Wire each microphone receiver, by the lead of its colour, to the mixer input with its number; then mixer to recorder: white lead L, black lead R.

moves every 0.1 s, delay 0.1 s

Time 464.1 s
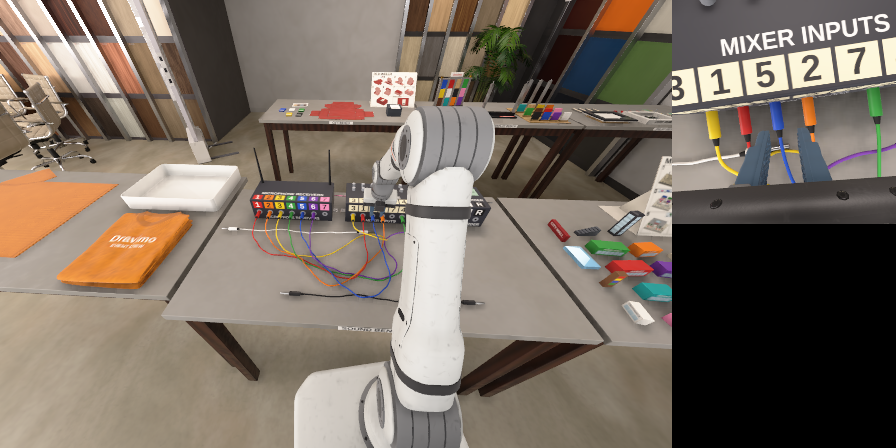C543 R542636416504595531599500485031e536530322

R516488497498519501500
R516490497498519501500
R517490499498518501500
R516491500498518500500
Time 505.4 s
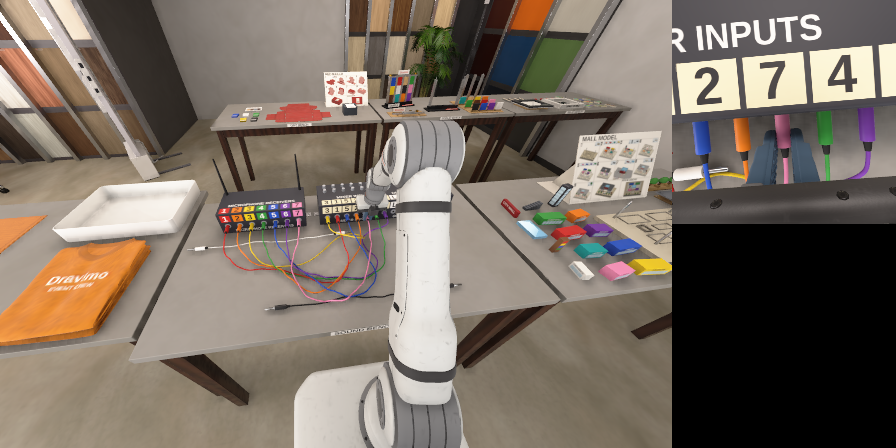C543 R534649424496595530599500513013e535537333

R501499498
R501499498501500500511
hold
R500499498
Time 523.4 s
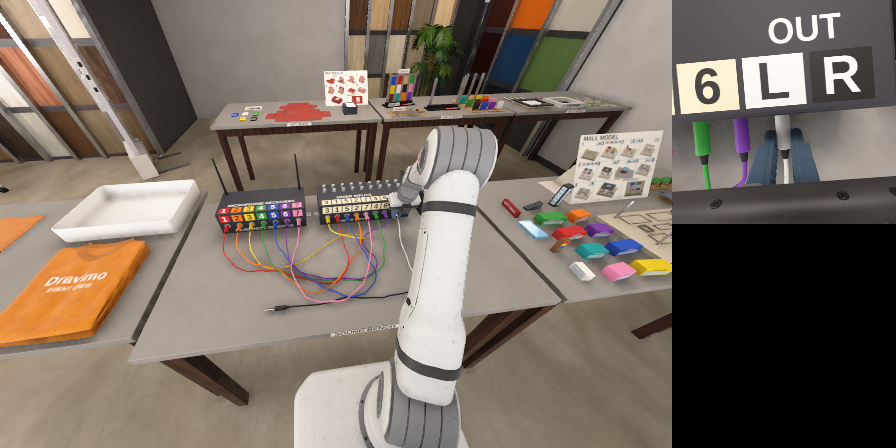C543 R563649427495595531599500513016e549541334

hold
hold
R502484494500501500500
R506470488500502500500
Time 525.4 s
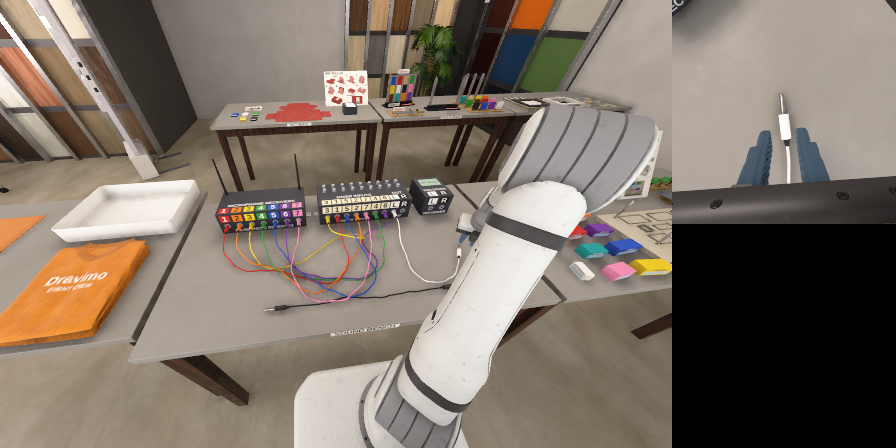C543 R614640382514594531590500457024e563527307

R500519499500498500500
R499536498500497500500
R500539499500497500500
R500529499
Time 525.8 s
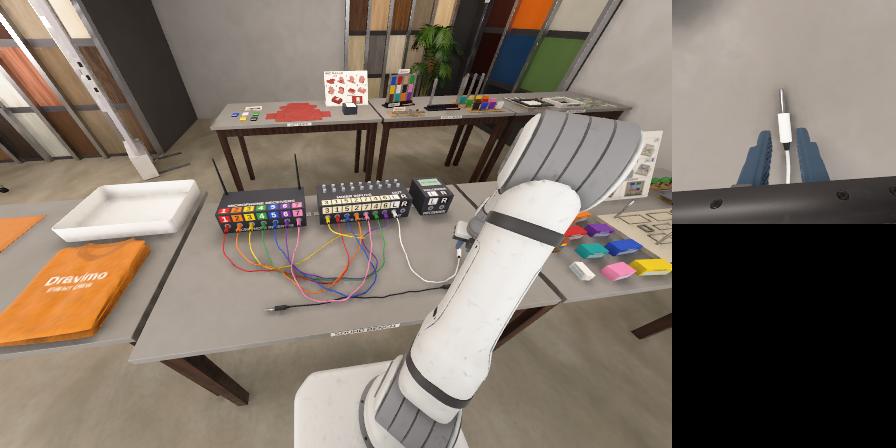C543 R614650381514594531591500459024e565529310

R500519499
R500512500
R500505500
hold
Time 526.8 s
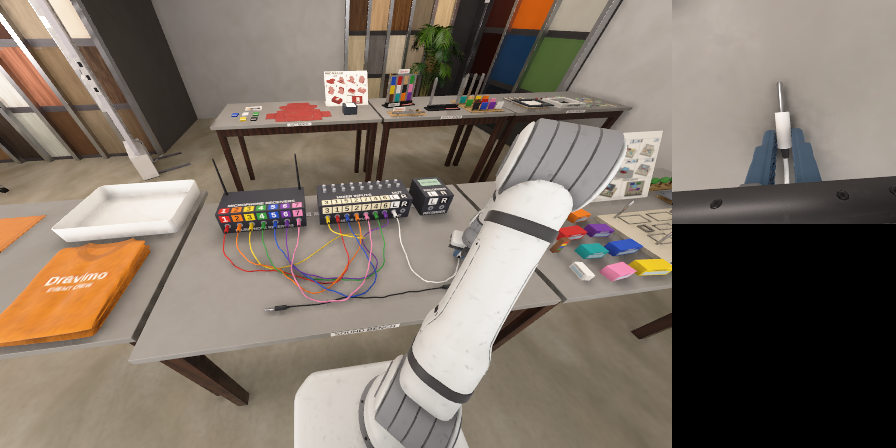C543 R614657381514594532592500460013e569533314

hold
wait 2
R500483503500499500500
R499465508500496500500
R496463520499490500500
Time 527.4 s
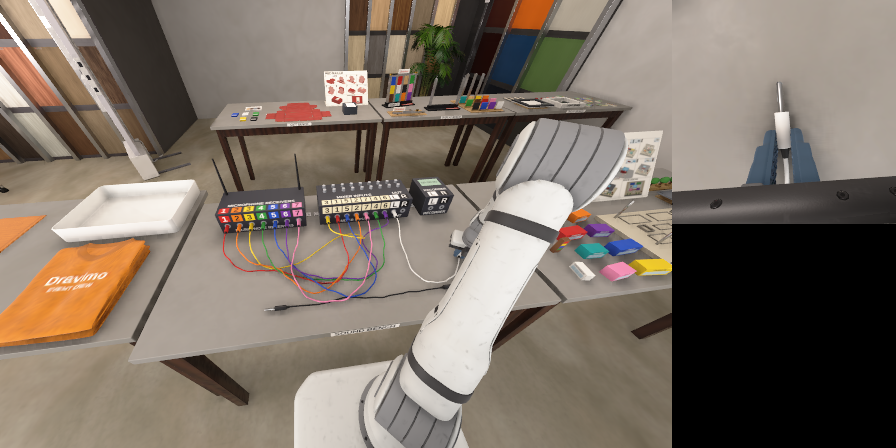C543 R613653382513594532592500461013e566530311

R493474533499484500500
R491484541499481501500
R491487540500480501500
R491489539500480500500
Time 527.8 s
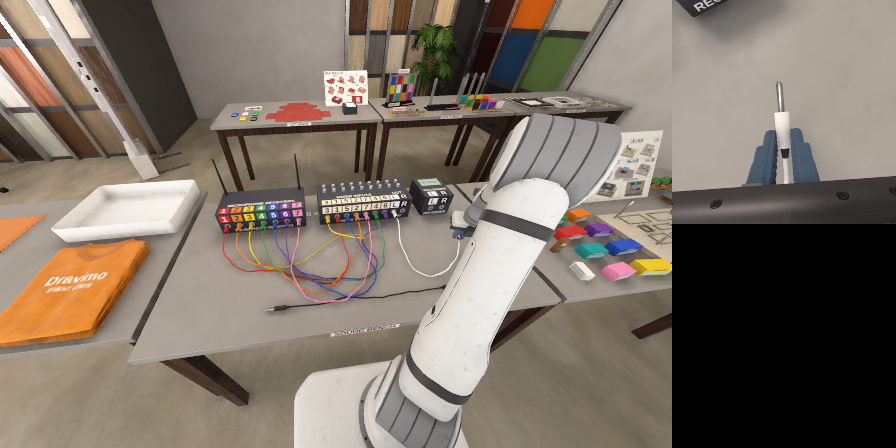C543 R611643394507594532598500480013e565532314

R492491540500481500500
R492499539500484500500
R493508535501488500500
R495517528501493500500
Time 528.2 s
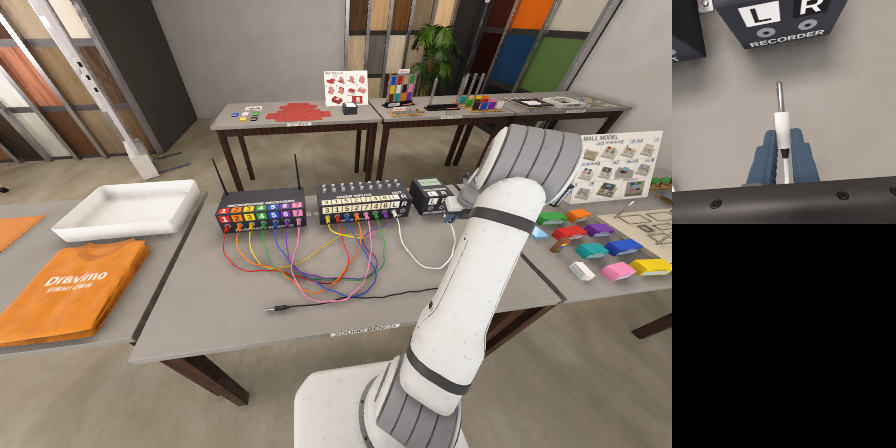C543 R608640410498595532600500507013e567538323

R497520521
R499513511
hold
R500499500
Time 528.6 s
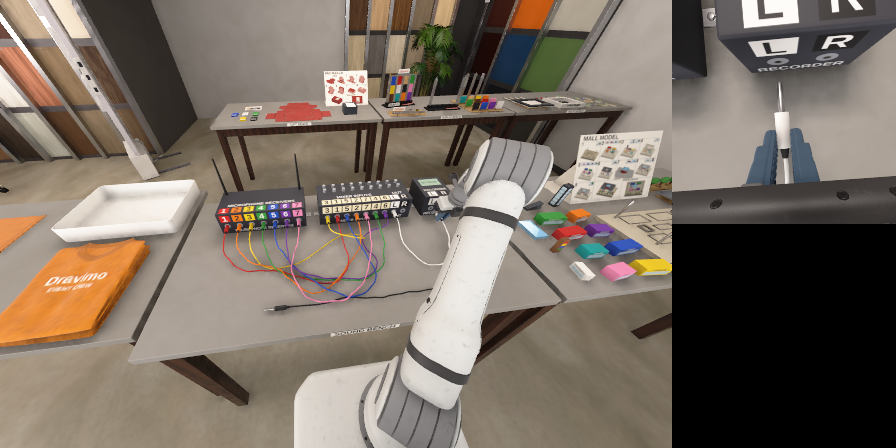C543 R606647419496595532599500513013e569545331

hold
hold
R499502503
R498504506
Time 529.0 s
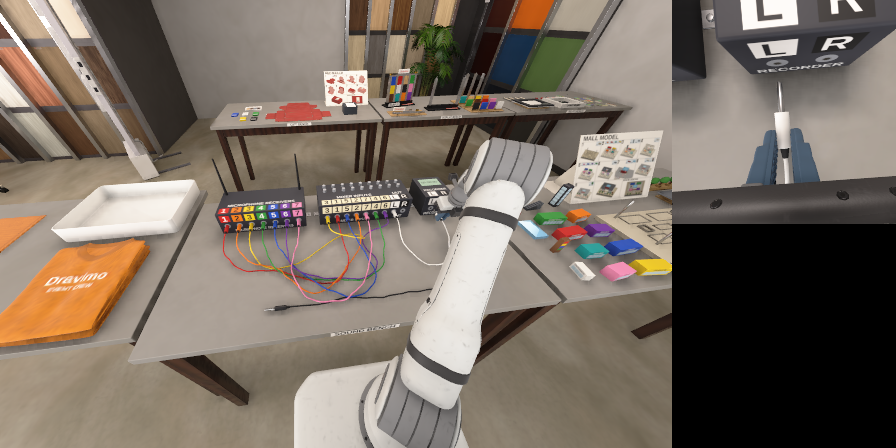C543 R606646420496594533599500513013e569545331

R498505508499500501500
R499504508
R499502508
R498501509
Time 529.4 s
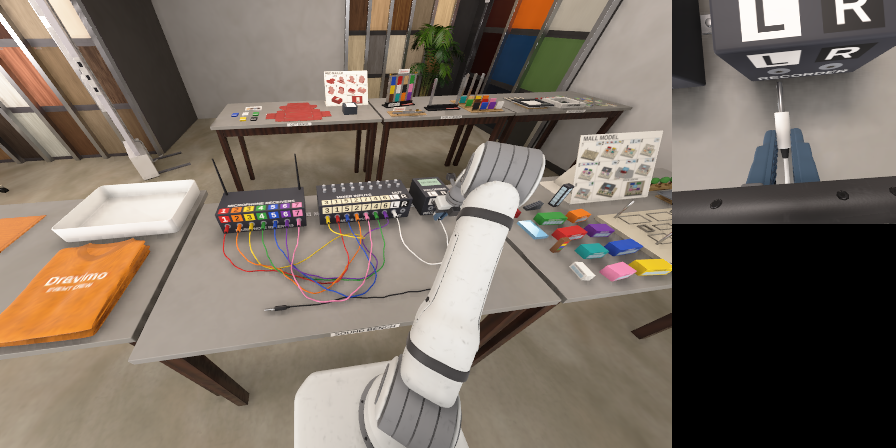C543 R606648423495595532599501513013e569547334

R498500511
R499500513
R498500515
R498500515
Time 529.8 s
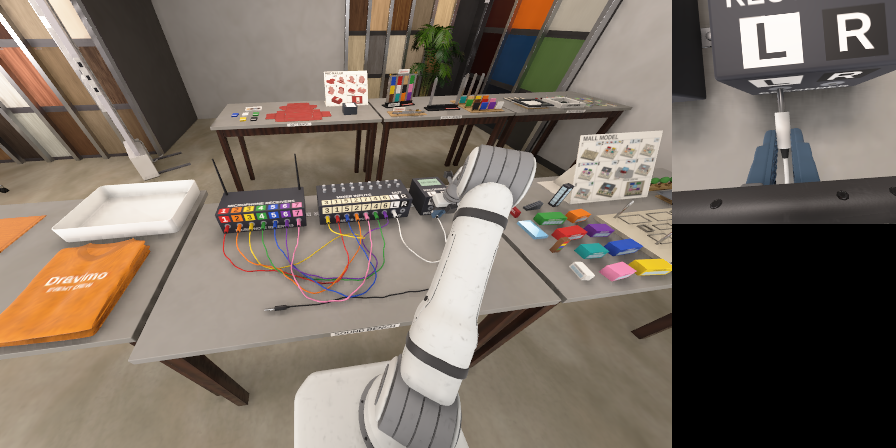C543 R605648428495595532599501513013e569550336

R498500516
R497500517
R497500518
R497500515
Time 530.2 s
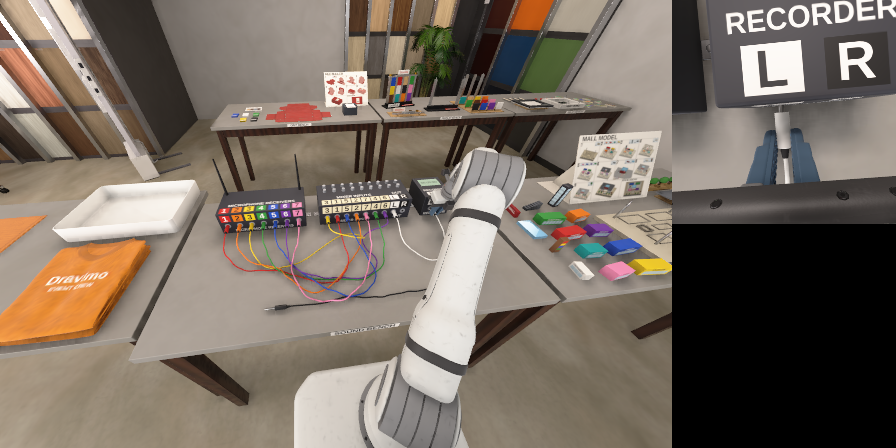C543 R604648432495595530599501513013e569554340

hold
hold
R499500505
R500500499
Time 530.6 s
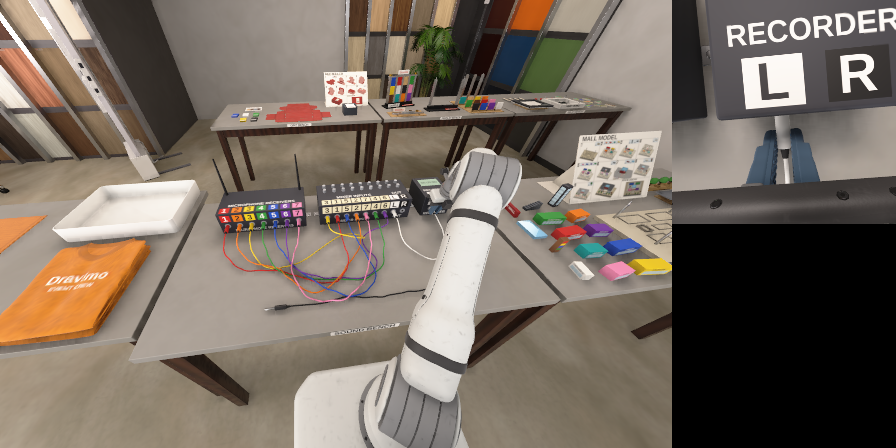C543 R604648433495595530599501513013e569555341

R500500498
R500499497501500500511
hold
hold
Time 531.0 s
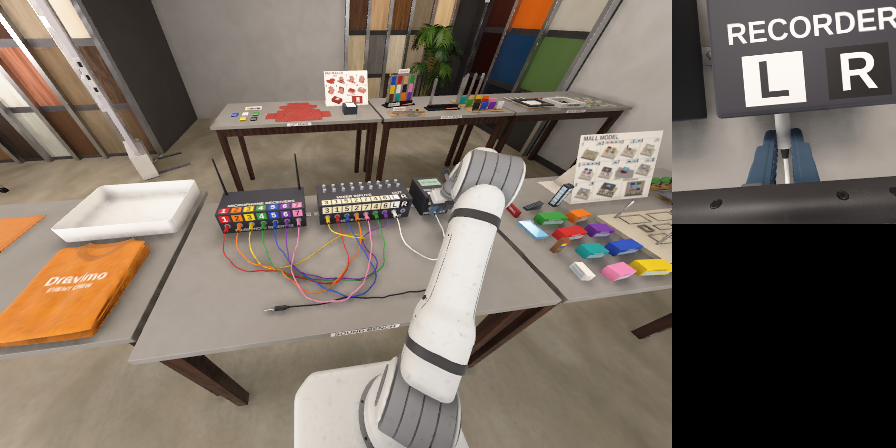C543 R604649432495595532599500513017e569553339

hold
R500501500
hold
hold
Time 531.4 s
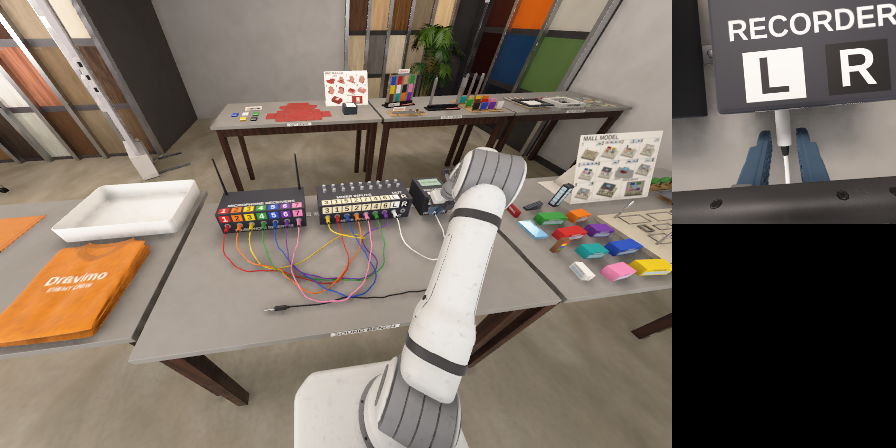C543 R604648432495595532599500513024e569553339

hold
R500482494500501500500
R500467486500504500500
R498468475500510500500
R496483468500515500500
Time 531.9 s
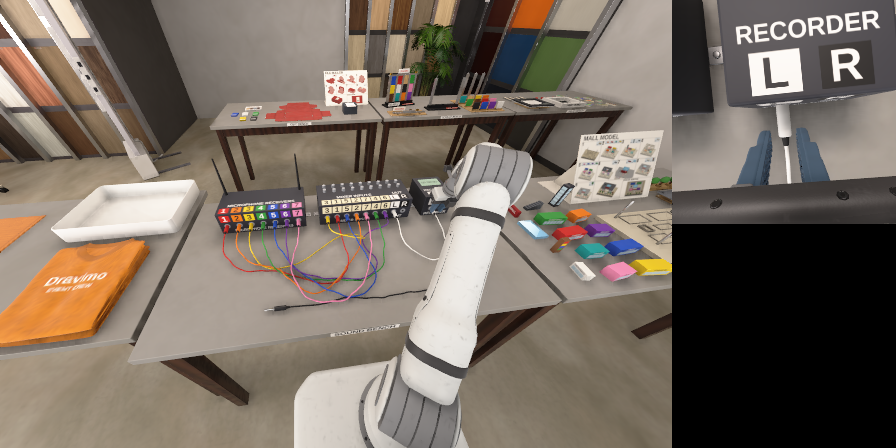C543 R604642429496595532599500510024e568548335

R495495466500518500500
R495499466500519500500
R494500467500520500500
R494501467500520500500
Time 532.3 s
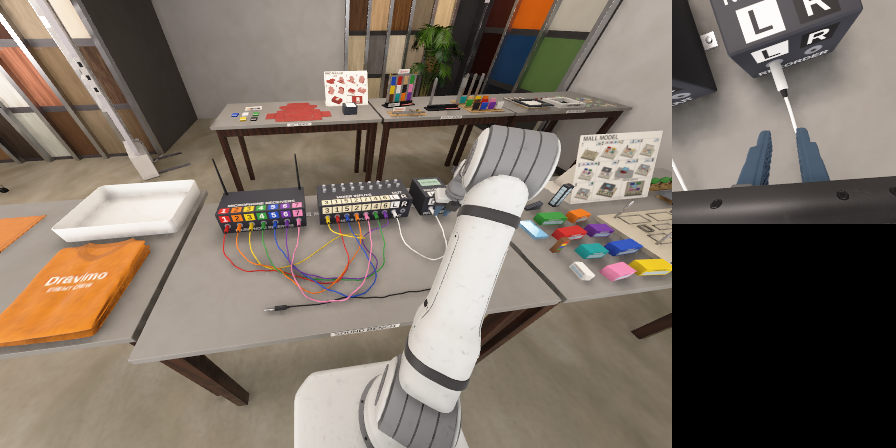C543 R603638415504594533599501486024e563537325

R494501466500519499500
R494501466499519499500
R494500466499519500500
R494501466500519500500
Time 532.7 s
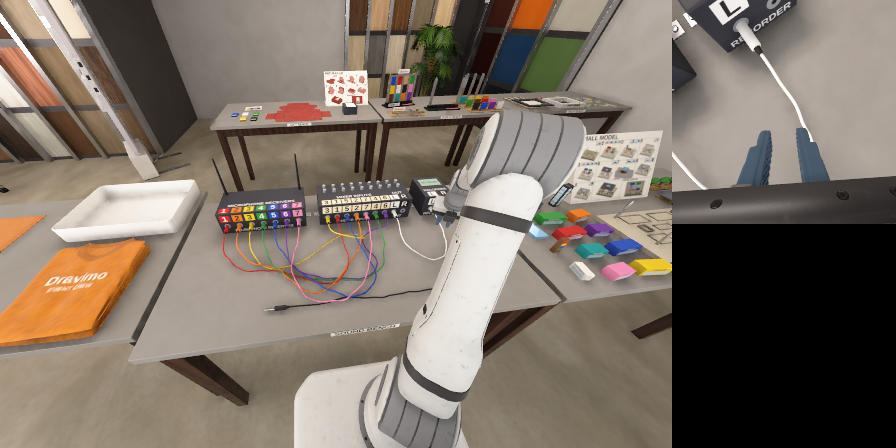C543 R600638401514594530591500458024e558530316

R495501466500520500500
R494501466500520500500
R494501465500520500500
R494501465500519500500
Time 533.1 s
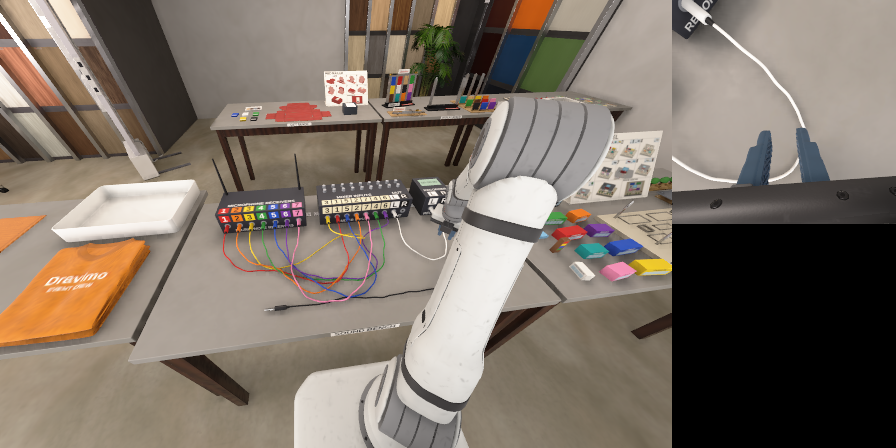C543 R597639387522594526575500434024e553525308

R494500466499519500500
R494501466499520500500
R494501466500520499500
R493501465500519499500
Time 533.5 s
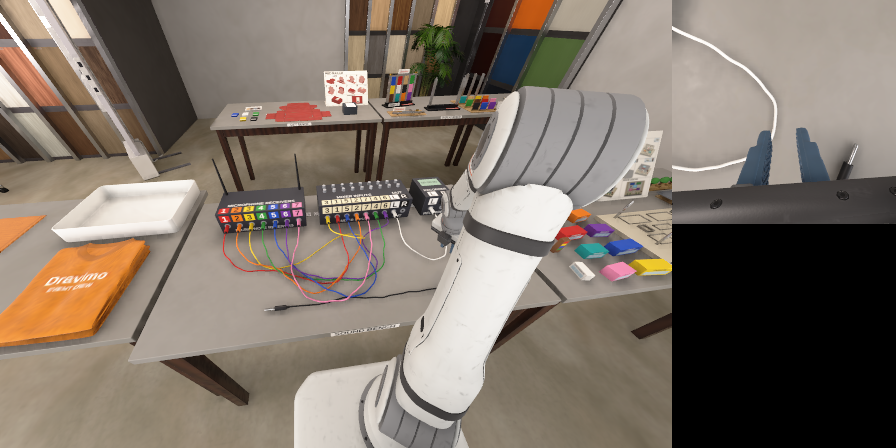C543 R595639372528594518554500416024e549521300

R493500465500519500500
R493501465500520500500
R494501465499520500500
R494501468499518500500
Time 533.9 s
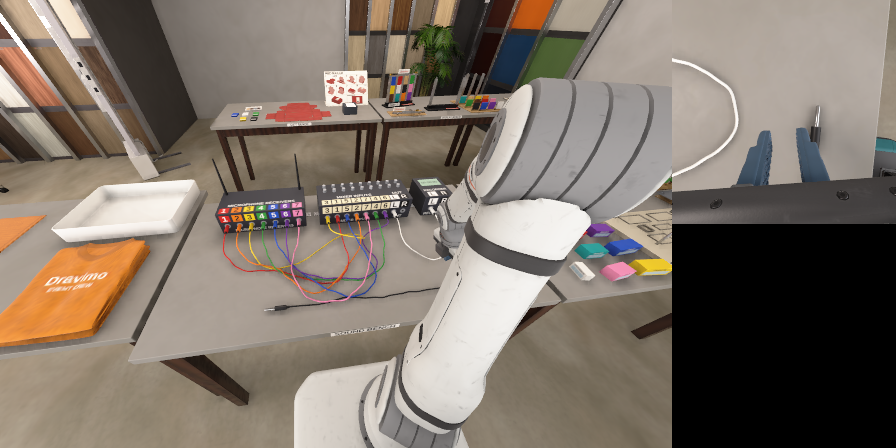C543 R592640357533594510528500404024e545519293

R496500480500512500500
R498500492
hold
hold
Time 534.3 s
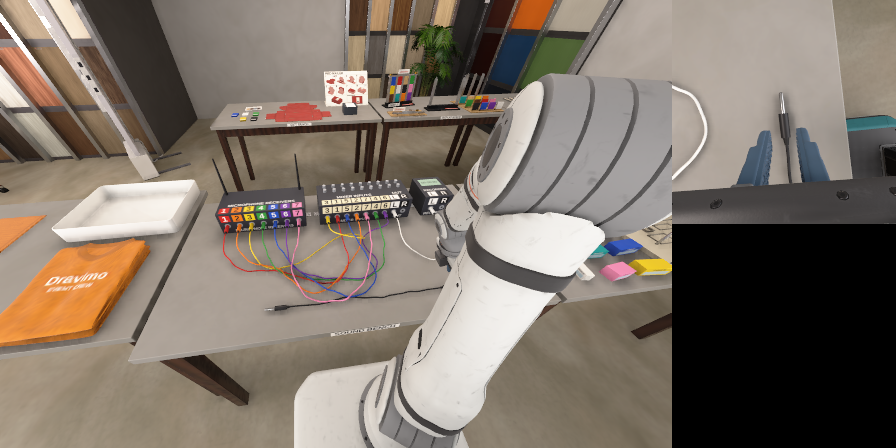C543 R590640348534594504511500401024e544517289

R500519500500498500500
R500537501500497500500
R500540501
R499530500
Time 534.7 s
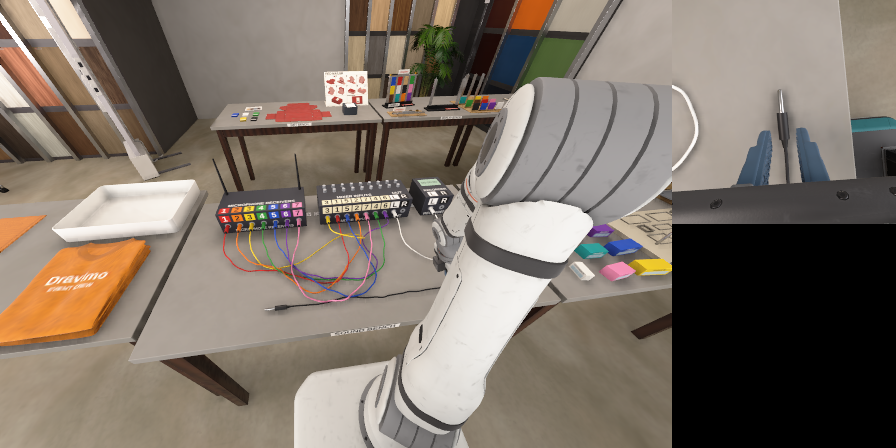C543 R590648348534594505513500401024e546519295

R499519499
R500511500
R500505500
hold
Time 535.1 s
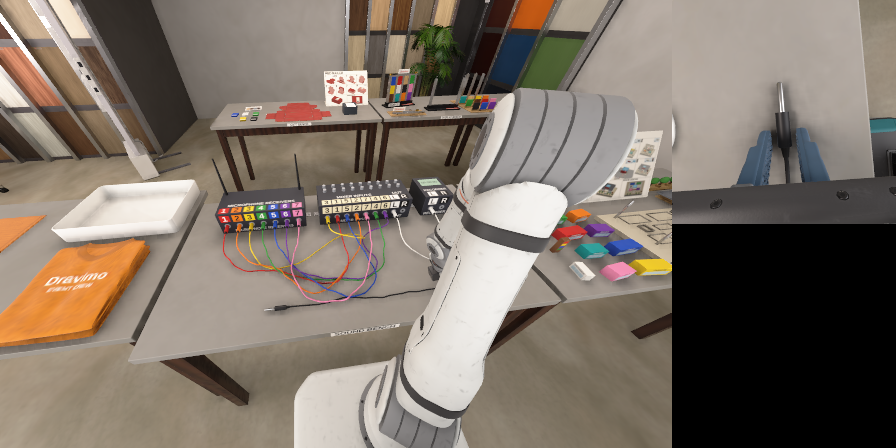C543 R590657348534594505513500401024e550522303

hold
R500501500499500500476
hold
hold
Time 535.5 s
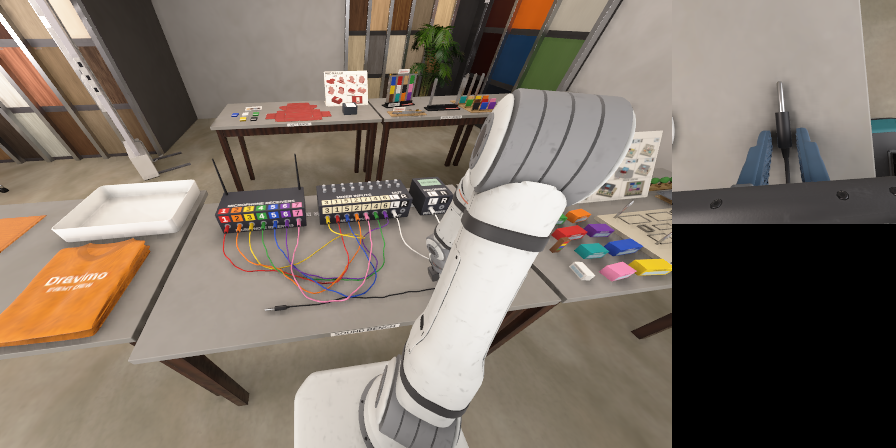C543 R590657348534594505513500401024e550522303

hold
hold
hold
hold
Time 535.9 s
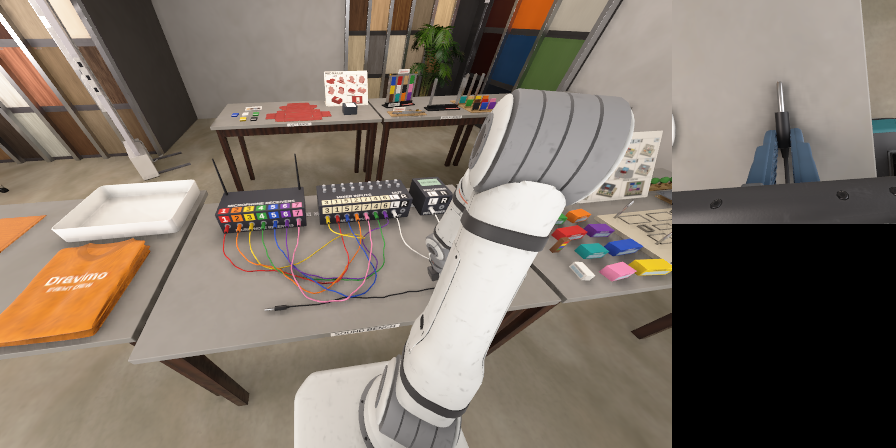C543 R590657349534594505514500401013e550522303

hold
R502482500500499500500
R504462501500499499500
R509449505501498497500
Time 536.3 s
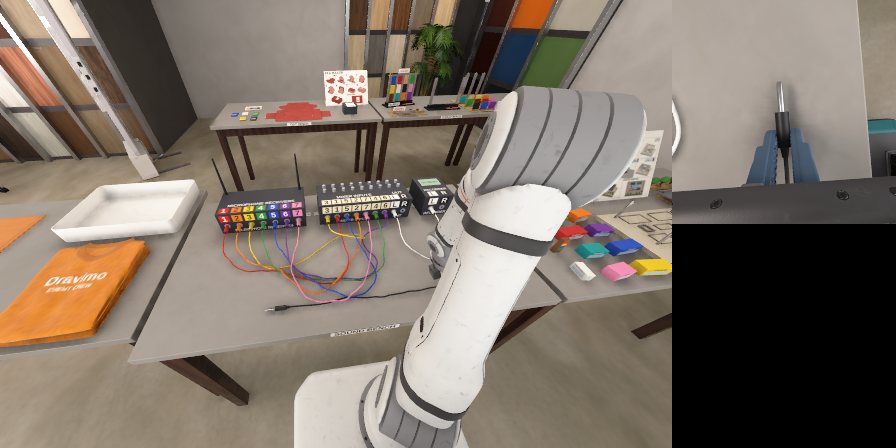C543 R590653348534594505514500401012e549522301

R514448510501496495500
R521449514501494493500
R524449516501493491500
R526449517502493491500
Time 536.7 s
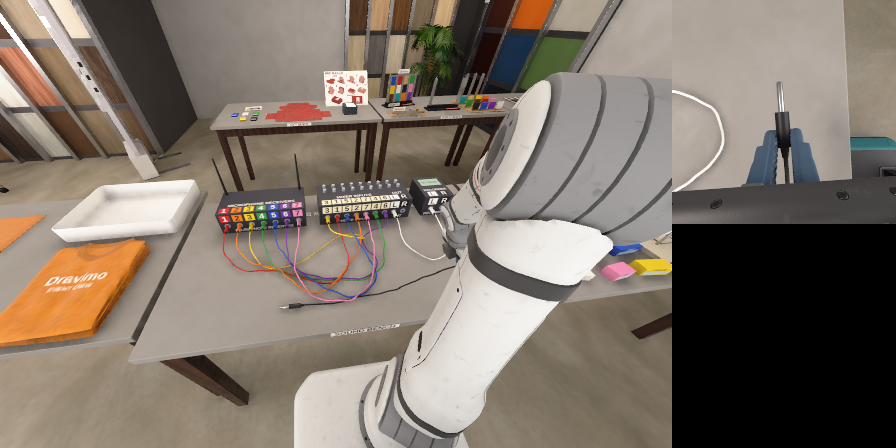C543 R597631353541591509521500402012e543517286

R526448518502493491500
R526448517503493491500
R525449517503493490500
R525449518503493490500
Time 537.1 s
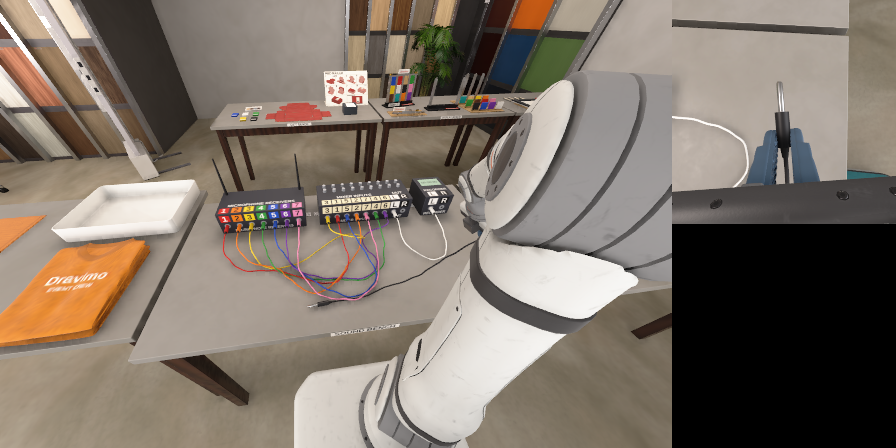C543 R608609360551584517531500405012e540516279

R525449518503493491500
R526448518504492491500
R525448517504492491500
R525449517505493492500
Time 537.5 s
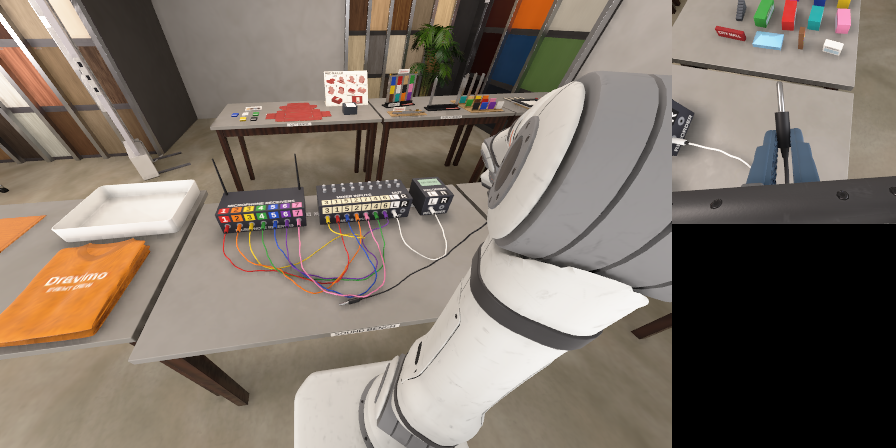C543 R618587368559576527541500409012e539515276

R525449518505493492500
R525449518505493491500
R524448518505493491500
R524448518505493492500
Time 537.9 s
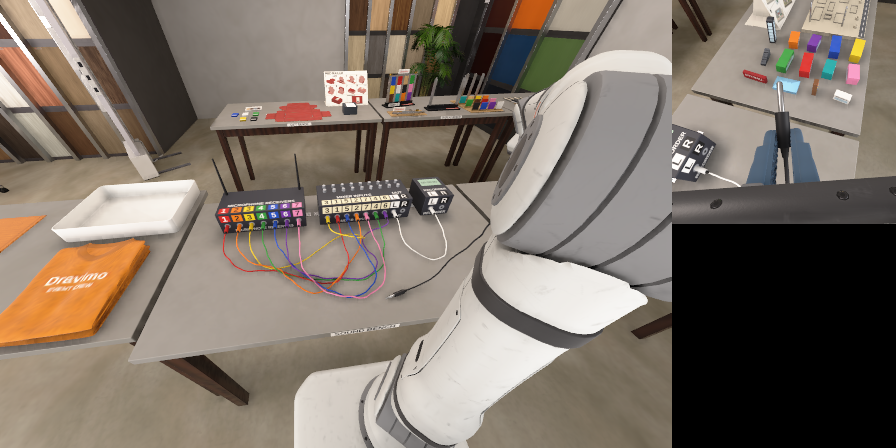C543 R629565375565566538551500414012e540515276

R524448518505492492500
R524449518505492492500
R524448518506493492500
R524448518506493492500
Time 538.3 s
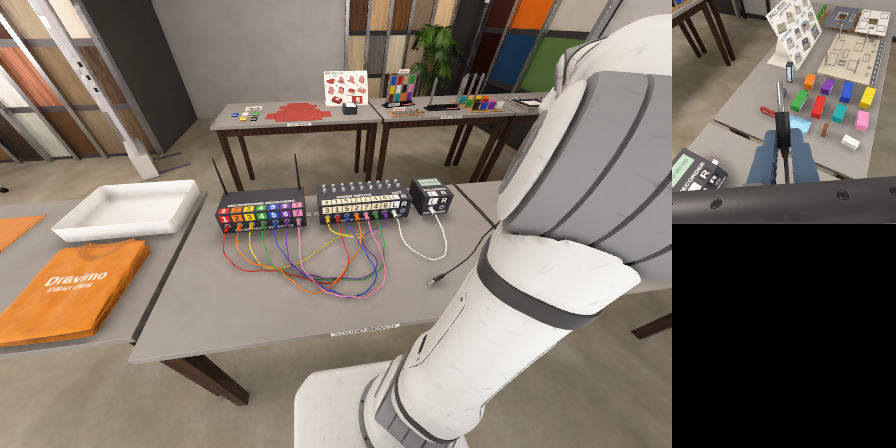C543 R639543383567556549560500420012e543516280

R524448518507493492500
R524448518507493493500
R520452518506492494500
R503471520503489497500
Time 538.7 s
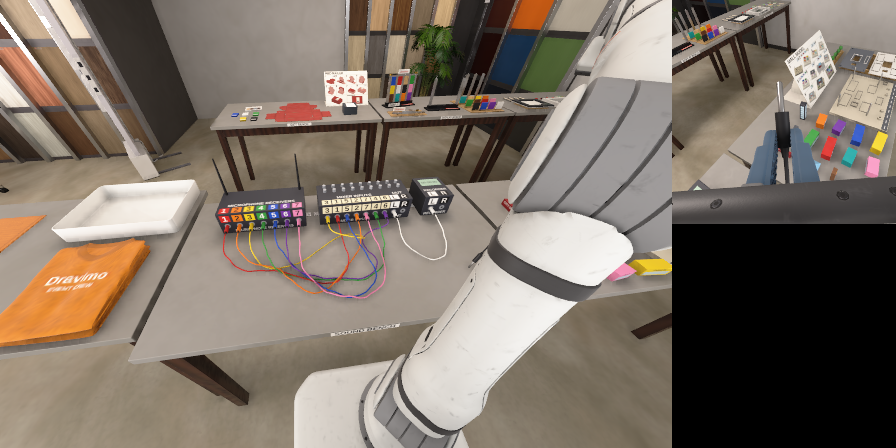C543 R649521390566544561568500426012e550518286

R483494520500487500500
R467518517497488503500
R459534513494489505500
R457542511492489506500
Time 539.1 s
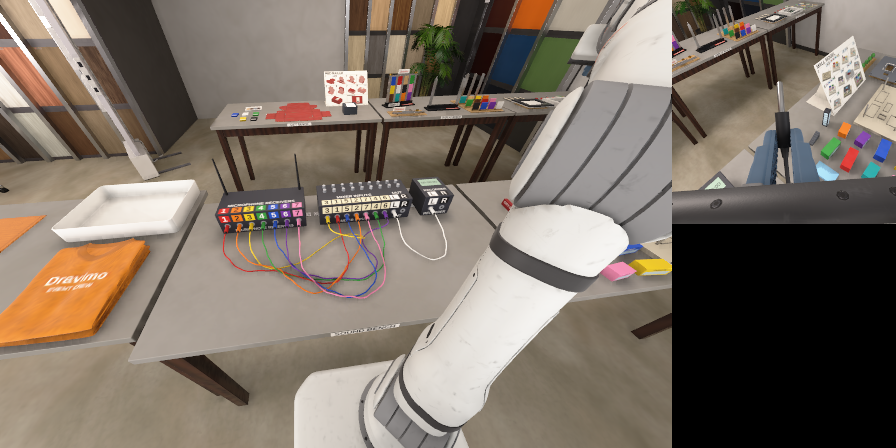C543 R639524398553547571580500440012e550518288

R458544510491490506500
R461546509491490505500
R463548508492490505500
R465549507492490505500
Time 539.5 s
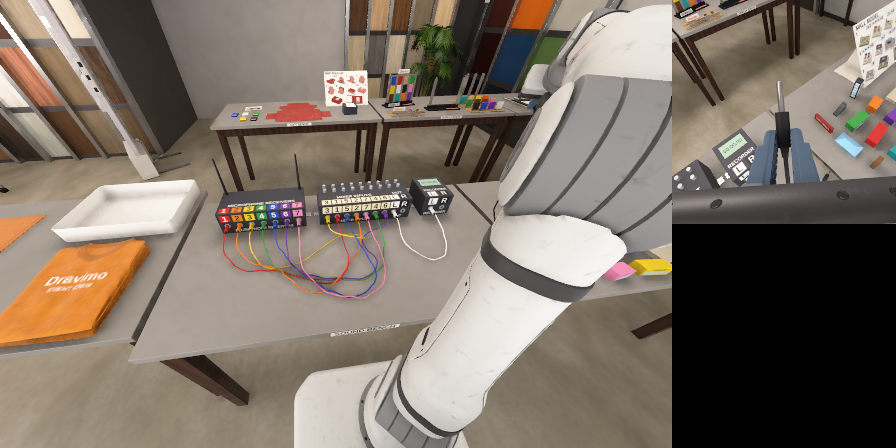C543 R622543402538559571588499453012e547517286

R467550506491490505500
R469551506490489504500
R471552506491489504500
R472552505491490504500
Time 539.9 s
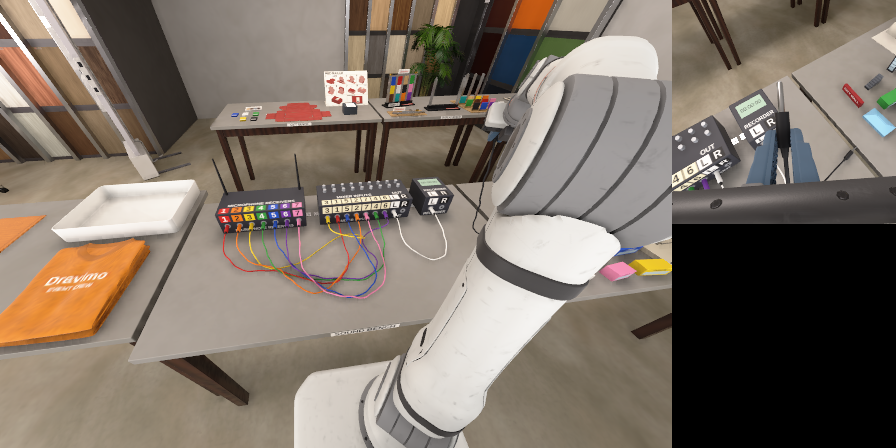C543 R610562405526569568594499465012e546517287

R473553505491490503500
R474554504491490502500
R475554504491490502500
R476553503490490502500
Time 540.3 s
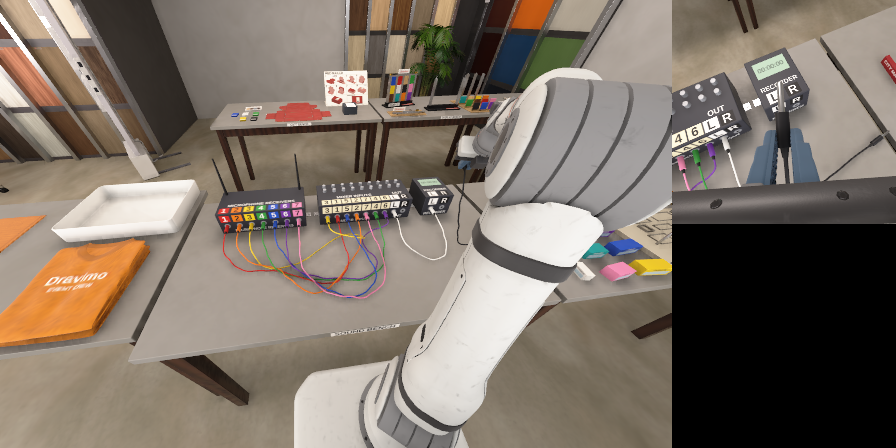C543 R599585407514578561598499479012e547518291

R477554504490491502500
R477554503491491502500
R477554503491490501500
R478553503491490500500
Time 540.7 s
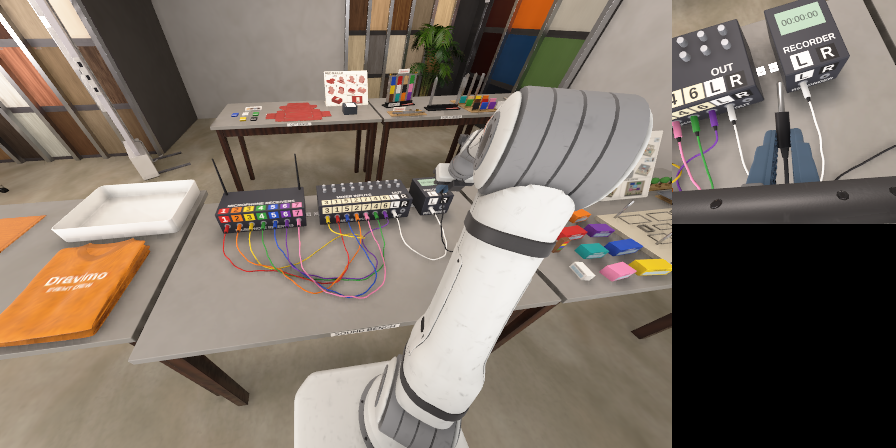C543 R589608409504586551600500493012e550521300

R477554503490490500500
R478554503491490500500
R479552504492491500500
R484545508494494500500
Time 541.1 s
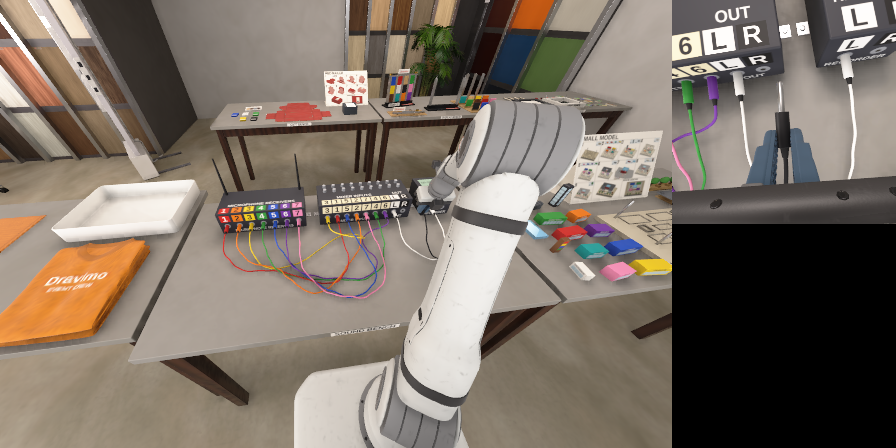C543 R580631410497592539600500508012e552527313

R489537512496496499500
R493530515
R496524516499499500500
R499513511
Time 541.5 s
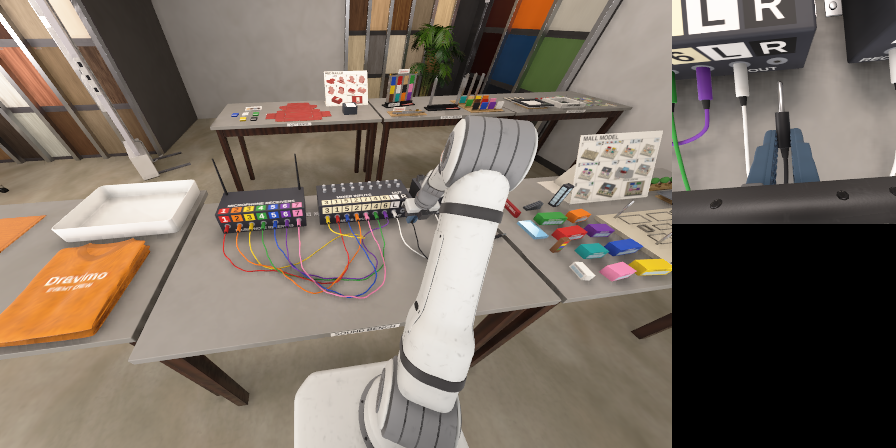C543 R575646416496594533599499513012e553535325

R500504503
hold
hold
hold
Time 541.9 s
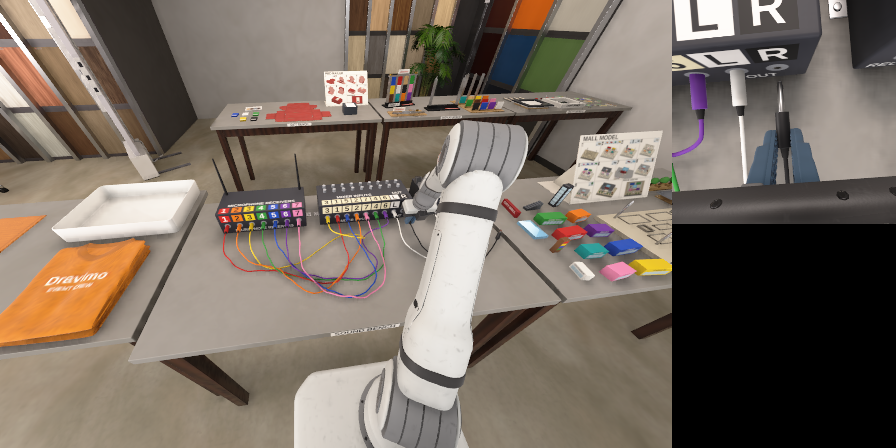C543 R575648417496594533599500513012e554537328

R499501503
R498501507501500500500
R498501509
R499500509
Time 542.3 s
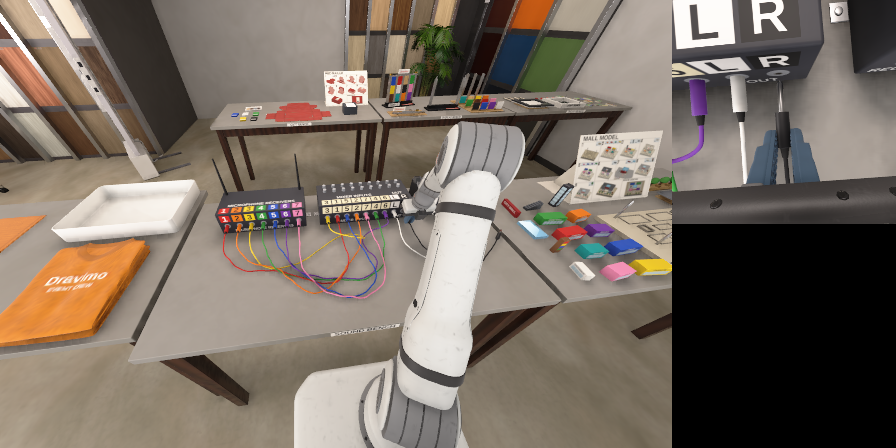C543 R575649419496594534599500513012e554538329

R499499511
R498500513
R498500515
R498500514
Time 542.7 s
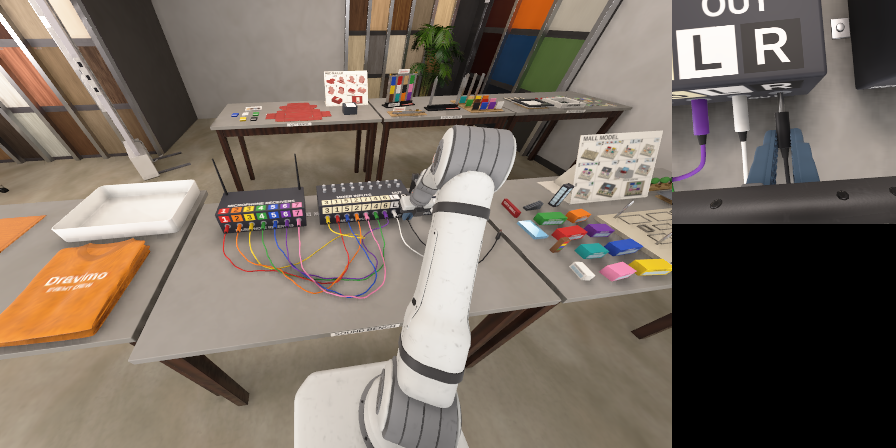C543 R574649424496594534599500513012e554540332

R498500516
R498501516
R498501516
R499501512
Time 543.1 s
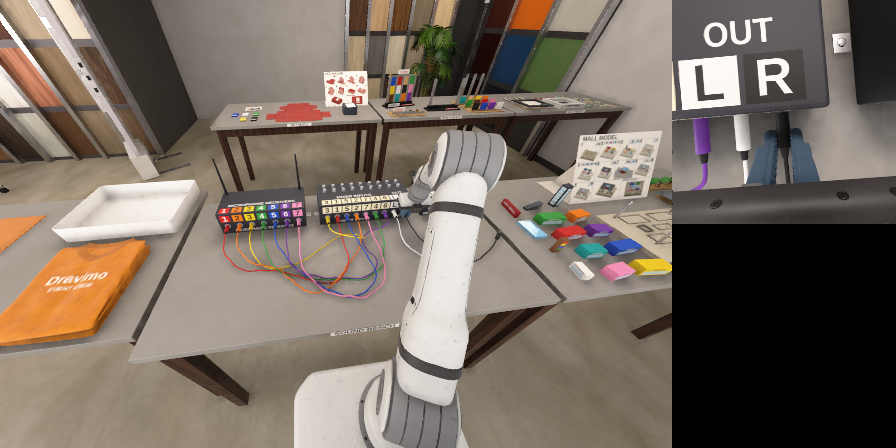C543 R573649429496594533599500513013e554543336

R499500512
hold
hold
R499500505
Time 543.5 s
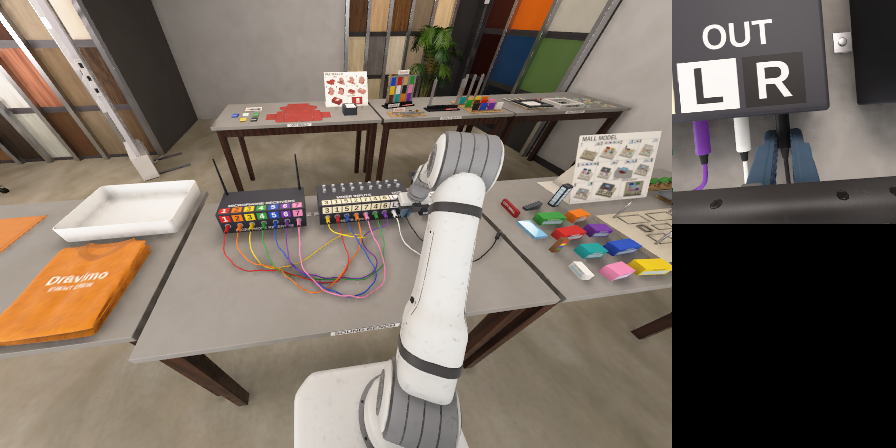C543 R573649429495595531599500513012e554544337

R500500499
R500500498
R500500498502500500512
hold
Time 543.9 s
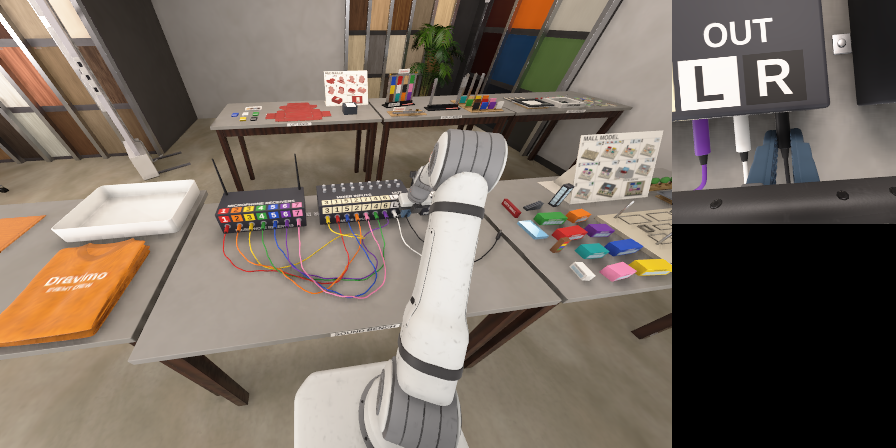C543 R573649428496594534599500513012e554542335

hold
hold
hold
hold
R503483495500501500500
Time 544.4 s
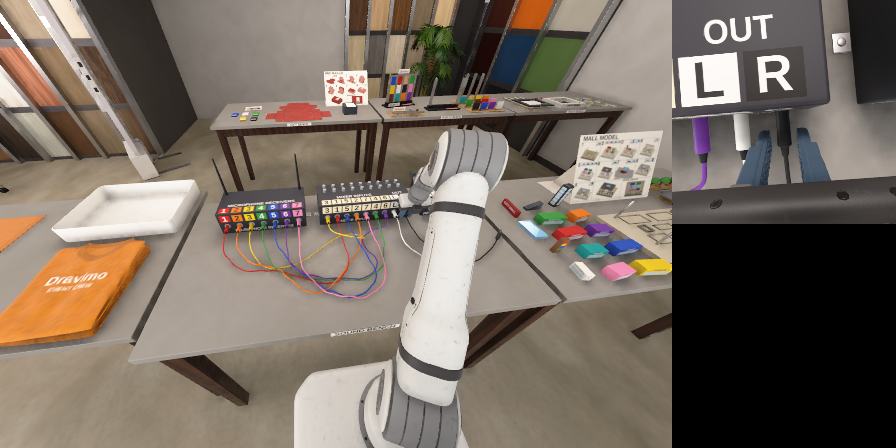C543 R573649428496594534599500513024e554542334

R508469490500502500500
R523470486500506500500
R538483486499510501500
R548494487499513501500
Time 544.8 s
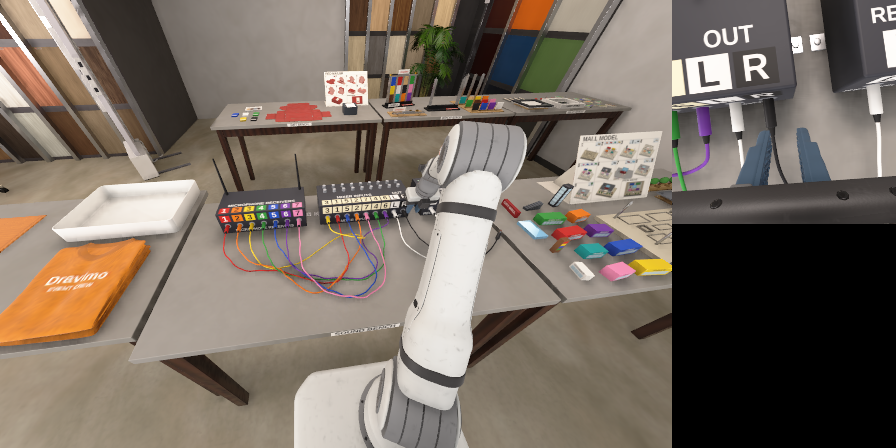C543 R580639424498594534600500507024e554538329

R550499487500514500500
R551502487500514499500
R551502488500514499500
R551502487500515500500
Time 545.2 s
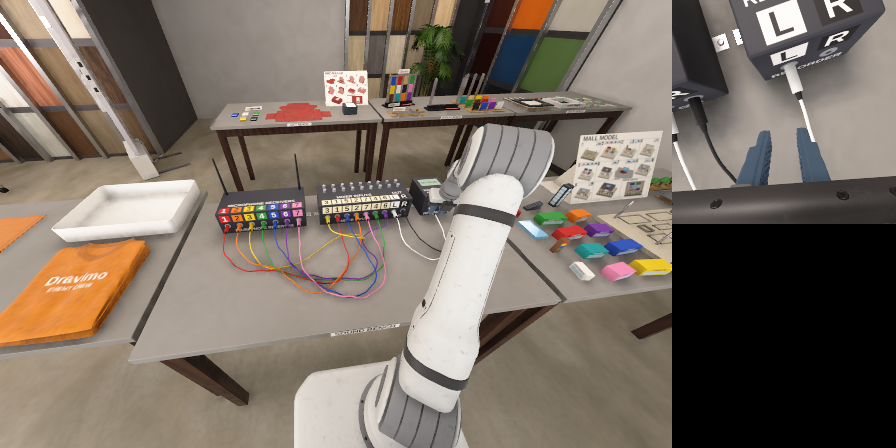C543 R601639418504594534599500487024e562538326

R551501487500515500500
R552502487500515499500
R551502487500514499500
R551502486500514500500
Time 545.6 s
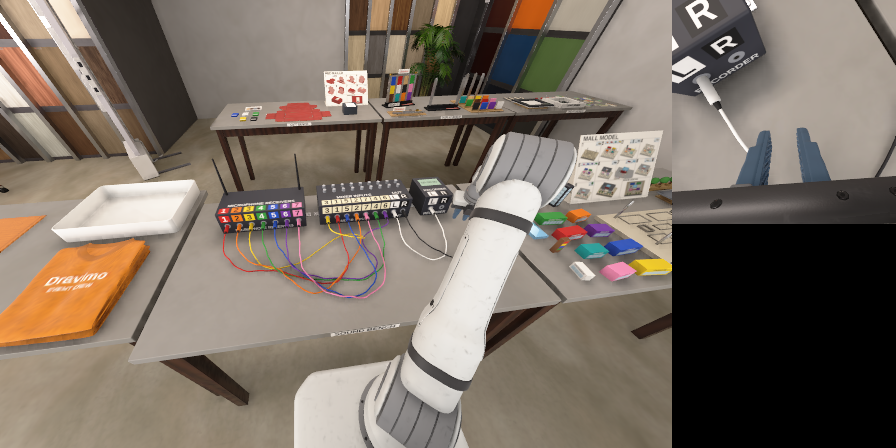C543 R623639412512594532594500466024e570541325

R551502486500514500500
R551502487500515499500
R551501487500515499500
R551501487500514500500
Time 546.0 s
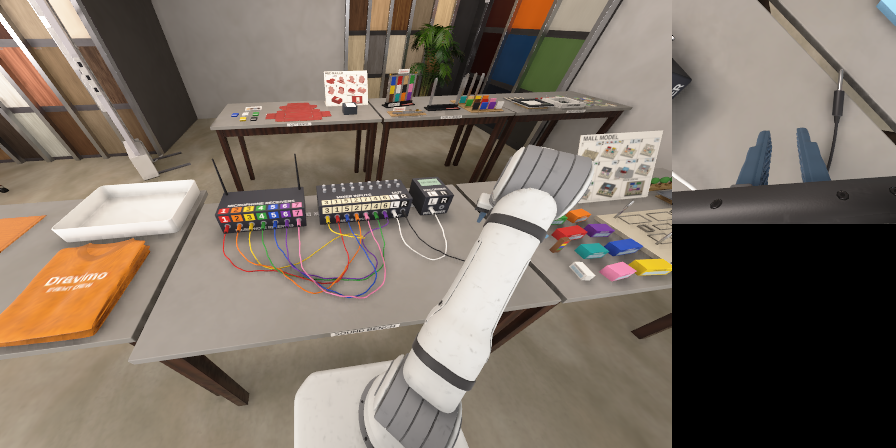C543 R645640407518594529585500447024e579546325

R548502487500513500500
R529502491499508499500
R510500497500503499500
hold
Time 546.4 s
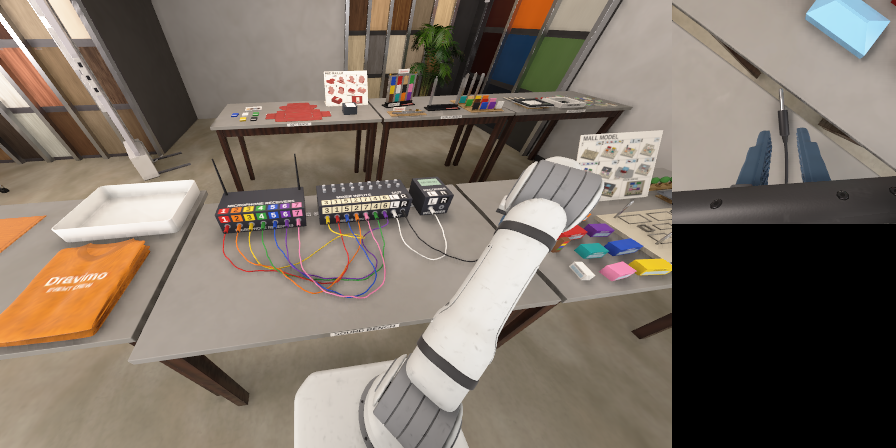C543 R660641402522594526576500435024e587552325

R499500500500500500500
R500501500500499500500
R501502500500493500500
R503503499500486500500
